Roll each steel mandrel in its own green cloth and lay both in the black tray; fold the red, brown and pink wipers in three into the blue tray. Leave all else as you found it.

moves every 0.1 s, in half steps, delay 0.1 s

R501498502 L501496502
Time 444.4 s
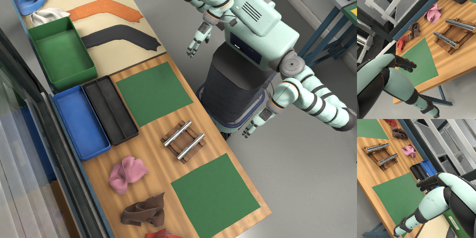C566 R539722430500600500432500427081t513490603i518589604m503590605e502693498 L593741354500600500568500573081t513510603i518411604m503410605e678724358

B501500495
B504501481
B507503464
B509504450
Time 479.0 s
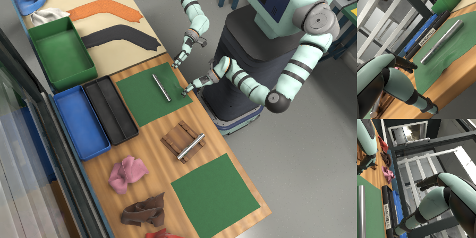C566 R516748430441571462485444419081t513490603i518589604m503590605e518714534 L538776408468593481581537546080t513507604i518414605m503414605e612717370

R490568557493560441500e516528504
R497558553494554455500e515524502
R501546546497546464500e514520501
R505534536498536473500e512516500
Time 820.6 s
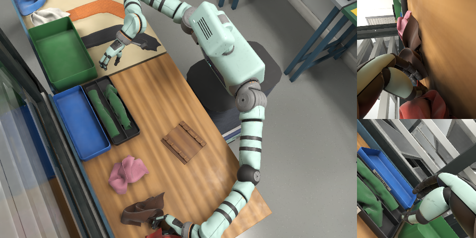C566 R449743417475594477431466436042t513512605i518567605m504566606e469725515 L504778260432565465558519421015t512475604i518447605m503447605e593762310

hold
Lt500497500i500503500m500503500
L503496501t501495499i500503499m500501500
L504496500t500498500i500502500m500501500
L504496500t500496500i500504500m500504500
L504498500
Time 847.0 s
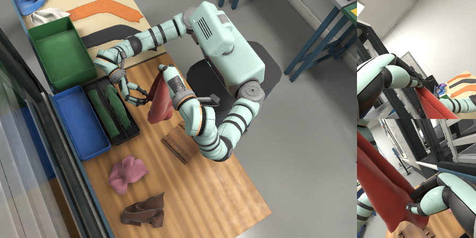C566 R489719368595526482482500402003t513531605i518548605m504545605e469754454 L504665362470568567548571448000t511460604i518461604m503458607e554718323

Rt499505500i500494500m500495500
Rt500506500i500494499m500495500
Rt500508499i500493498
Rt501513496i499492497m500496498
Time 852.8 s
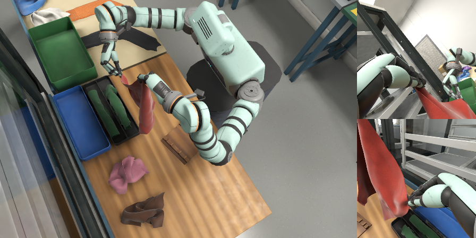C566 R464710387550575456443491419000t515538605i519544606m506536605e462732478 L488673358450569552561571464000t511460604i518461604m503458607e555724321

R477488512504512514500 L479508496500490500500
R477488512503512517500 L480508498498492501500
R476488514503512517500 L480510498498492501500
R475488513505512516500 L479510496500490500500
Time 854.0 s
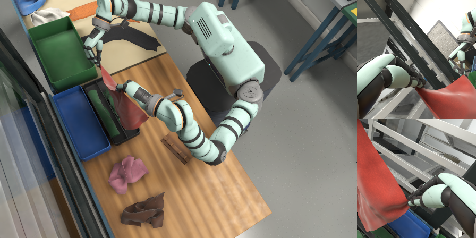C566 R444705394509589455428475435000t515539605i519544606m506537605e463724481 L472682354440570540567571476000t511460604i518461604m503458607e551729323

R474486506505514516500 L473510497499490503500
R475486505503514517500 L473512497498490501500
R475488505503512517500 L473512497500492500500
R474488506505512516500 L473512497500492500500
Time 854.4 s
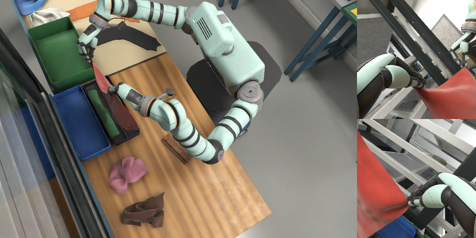C566 R438702395495590458426468441000t515538605i519544606m506537605e463722481 L465685353437569535567571480000t511460604i518461604m503458607e549730324

R475488505504512514500 L473512497498490501500
R474490504502512515500 L473514497498490501500
R474490504503512517500 L473516497498490501500
R473490505505512516500 L470516497498492501500
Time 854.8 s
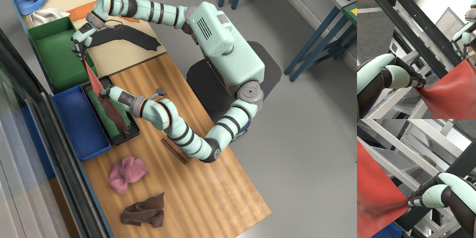C566 R431700396481590461425461447000t515538605i519544606m506538605e463721480 L459688352435569531568571484000t511460604i518461604m503459607e547732325

R473490505505512516500 L470516497500492500500
R474490504503512517500 L470516497500490500500
R473492502503512517500 L470516497499490503500
R472492503504512514500 L472516496499492503500
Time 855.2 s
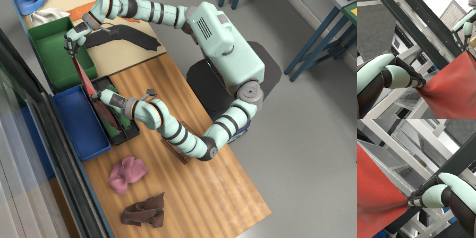C566 R424699397467588466425454452000t514538605i519543606m506537605e464720478 L451692351433570526569571489000t511460604i518461604m503459607e544733328

R474492504504512514500 L473516497498492501500
R480492502503510512500 L477514500500492500500
R487494501502506511500 L484508500500494500500
R491496501500504507500 L490506499498496501500
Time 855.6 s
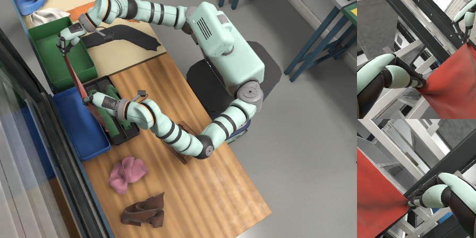C566 R417698398456585472426448457000t515538605i519543606m506537605e464720476 L445697350431569522569572492000t511460604i518461604m503459607e542735330

hold
R501496502501502502500
hold
hold
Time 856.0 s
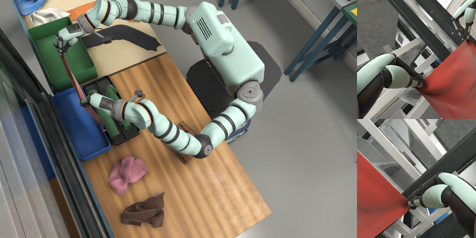C566 R416698398453584473427446458000t515538605i519543606m506537605e464720476 L443698350431569520569572493000t511460604i518461604m503459607e541735330

hold
hold
hold
hold
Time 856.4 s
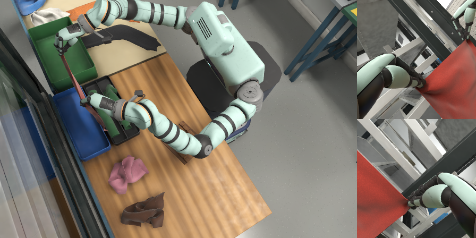C566 R416697398452584474427446458000t515538605i519543606m506537605e464720476 L443698350431569520569572493000t511460604i518461604m503459607e541735330

hold
hold
hold
hold
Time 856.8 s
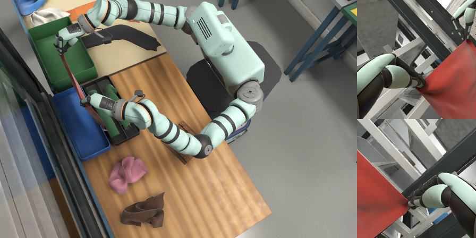C566 R416697398452584474427446458000t515538605i519543606m506537605e464720476 L443698350431569520569572493000t511460604i518461604m503459607e541735330

hold
Le513482490
L502496503e527462479
Le532454479
Le532454483
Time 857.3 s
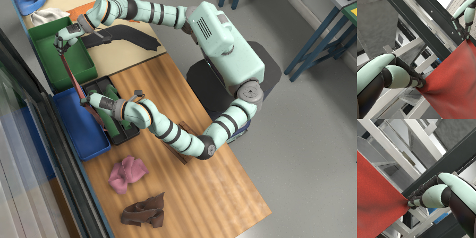C566 R416697398452584474427446458000t515538605i519543606m506537605e464720476 L443698350431569520569572493000t511460604i518461604m503459607e544731328

Le526452489
Le526454494
Le522454498
L504496500e517462501
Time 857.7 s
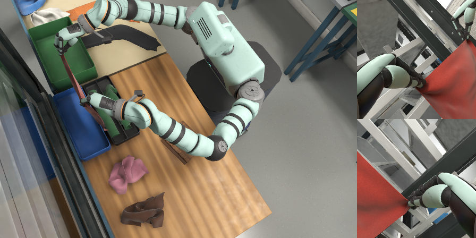C566 R416698398452584474427446458000t515538605i519543606m506537605e464720476 L443698350431569520569572493000t511460604i518461604m503459607e552720324

hold
hold
hold
hold
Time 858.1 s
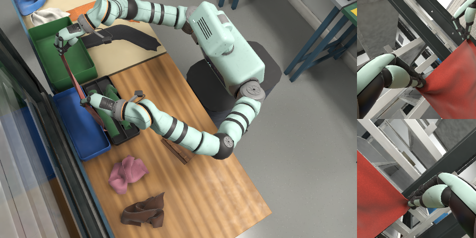C566 R416697398452584474427446458000t515538605i519543606m506537605e464720476 L443698350430569520569572493000t511460604i518461605m503459607e555715324

Re501492502
Re505476516
Re508466521
R504496502e510466524
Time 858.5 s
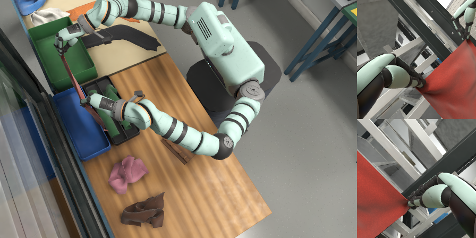C566 R416698398452584474427446458000t515538605i519543606m506537605e464718478 L443698350431569520569572493000t511460604i518461605m503459607e555715324

Re510470517 Le492508502
hold
hold
hold
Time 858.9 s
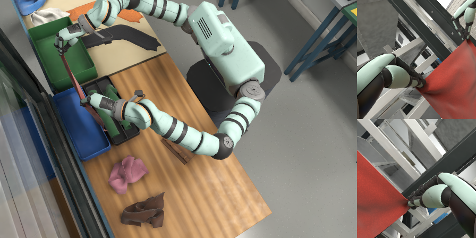C566 R416697398452584474427445459000t515538605i519543606m506537605e467711482 L443698350431569520569572493000t511460604i518461605m503459607e554715324

hold
R500496500 L500496500
R495498499 L496496498501498497500
R491500496 L491500496
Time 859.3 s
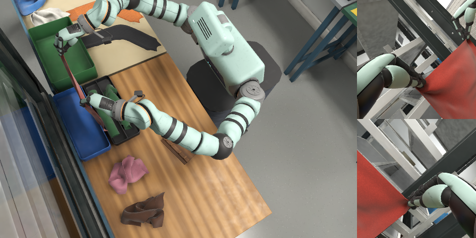C566 R415698398452584474427446458000t515538605i519543606m506537605e466711482 L443698350431569520569572493000t511460604i518461605m503459607e554716324

R489502493 L488500495499496498500
R485504490 L486502492498494497500
R483504491 L483504491498494497500
R483504491 L483504491498494497500
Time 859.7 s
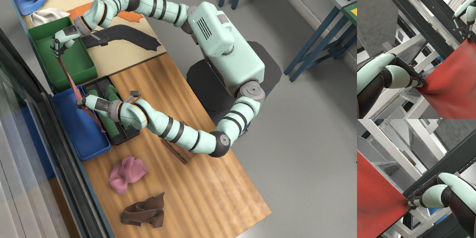C566 R412699396453584474427446458000t515538605i519544606m506536604e466712480 L440699348432571518571570495000t511460604i518461605m503459607e551715326

R484506489 L483506491498494497500
R485506490 L483506491498494497500
R486508492 L483508491499494498500
R486508492 L486508492499494498500
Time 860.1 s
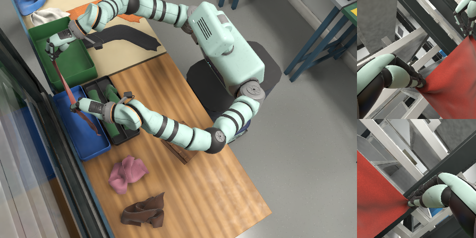C566 R408701393453584474427446458000t515538605i519543606m505536604e466713477 L435701346434573515574568497000t511460604i518461605m503459607e548715330

R486508492 L487508494498494497500
R487510494 L489508493
R489512493 L489512493499494498500
R489514493 L490514494501494497500
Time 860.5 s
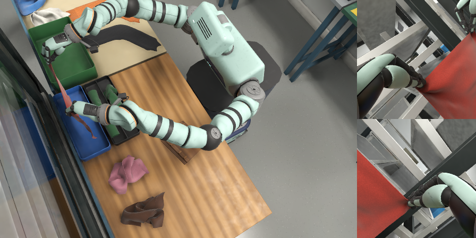C566 R404703391453584474427446458000t515538605i519543606m505536604e466714474 L431703343434575512575566499000t511460604i518461605m503459607e545715332

R489516493 L490514494499494498500
R490516494 L490516494498494497500
R490516494 L490516494498494497500
R490516494 L491516496499494498500
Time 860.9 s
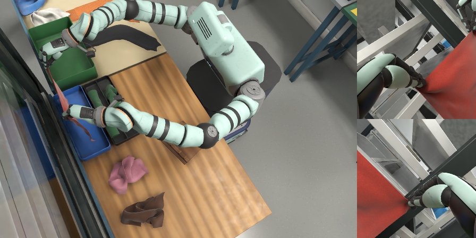C566 R401707389453584474427446458000t515538605i519543606m505536604e466716472 L428707342436576509577564502000t511460604i518461605m503459607e542716334

R489516493 L491516493499494498500
R490516494 L491516493499496498500
R490514494 L491516493499496498500
R492514495e501504486 L493514497499496498500
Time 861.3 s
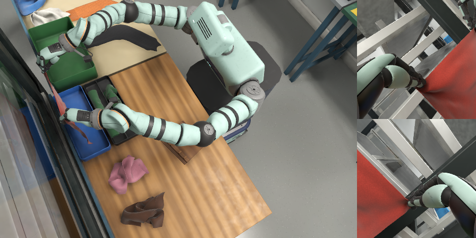C566 R398712388453584474427446458000t515538605i519543606m505536604e465719471 L425711340437577506578563505000t512460604i518461605m503459607e540717336

R495512496 L495512499499496498500
R497506499 L497508499
R499504498 L500504500499498498500
L503500501
